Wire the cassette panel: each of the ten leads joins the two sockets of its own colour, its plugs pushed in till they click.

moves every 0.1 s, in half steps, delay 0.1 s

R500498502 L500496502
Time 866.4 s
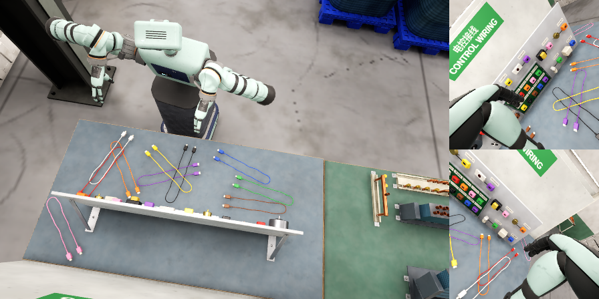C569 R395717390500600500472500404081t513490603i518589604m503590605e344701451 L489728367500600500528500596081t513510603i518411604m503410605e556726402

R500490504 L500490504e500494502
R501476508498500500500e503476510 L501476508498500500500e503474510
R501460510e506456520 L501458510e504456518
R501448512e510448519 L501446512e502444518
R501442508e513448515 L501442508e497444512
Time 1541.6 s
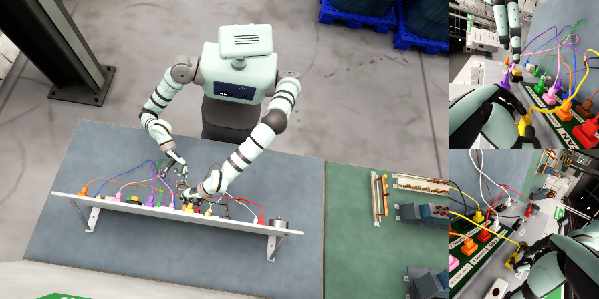C569 R464750315481539410598500479052t513494604i513580605m506537562e421780400 L481757288492586450599501485013t514480591i515445593m505462553e556691351

R465488605524494496500t500512502i501489501m500500499e434460568 L521472554496500500500t499513502i498485500m500500505
R465490603526494496500t500503500i500499500m500500501e436452576 L532474566492500501500t499514508i499484508m500500505
R470490599526494496500t500508501i500493501m500500499e446450577 L543480577488500501500t500513512i500488513m500501504
R475490586524494496500t500515500i500487499m500500497e460456572 L554488588484498503500m500501503
R481492564518494498500t500496498i500506499m500500501e474470552 L560494593482498504500i500496504m500500502
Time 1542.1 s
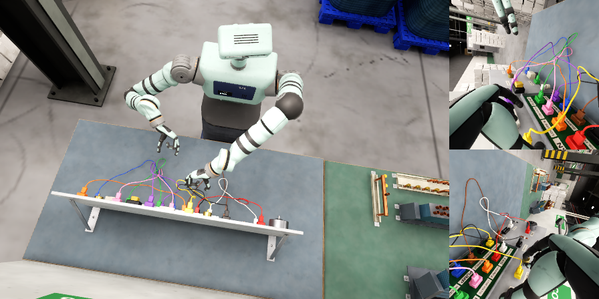C569 R455749342487559420599500484039t513503606i513573606m506537561e404769419 L489752305491582443599500485044t513499601i513422603m505463561e565675358

R489494541510496499500e487482533 L562498595482500502500t500502501
R496496518506498499500 L560500595482500502500
L558498593482498502500
L556498588482498502500e532480519
L551498578484500501500e538496501
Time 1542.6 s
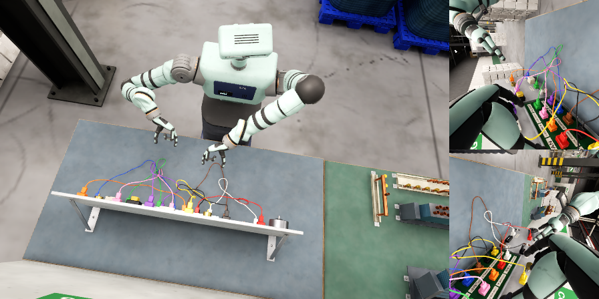C569 R452748350490564424599500487048t513498604i513581605m506536563e400765428 L504751331490570429599501486048t513502604i512419604m505463562e578664367

L539498557490500501500e526502498
L525500534494500501500e508500501
R502498502 L511500517e500500502
Le498500500
hold
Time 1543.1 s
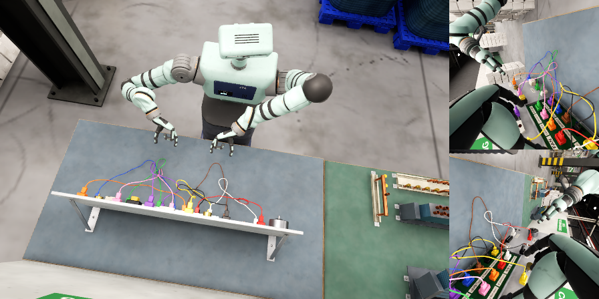C569 R452749350490564424599500487048t513498604i513581604m506536563e400765428 L511751342489564424599500486049t513503604i512419604m505463562e584663368

hold
hold
hold
hold
hold
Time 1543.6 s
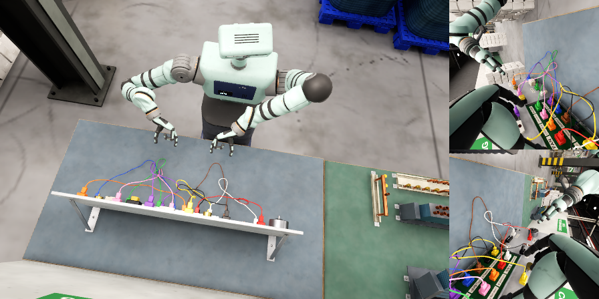C569 R452749350490564424599500487048t513498604i513581604m506536563e400765428 L511751342489565424599500486049t513503604i512419604m505463562e584663368

hold
hold
hold
hold
hold
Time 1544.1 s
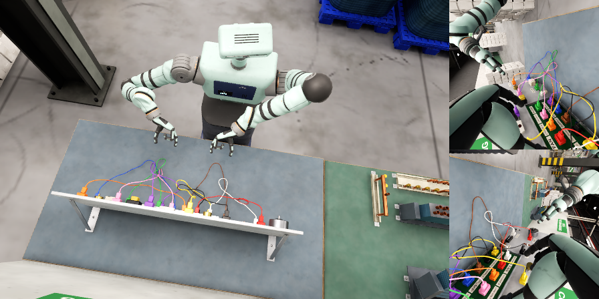C569 R452749350490564424599500487048t513498604i513581604m506536563e400765428 L511751342489565424599500486049t513503604i512419604m505463562e584663368

done
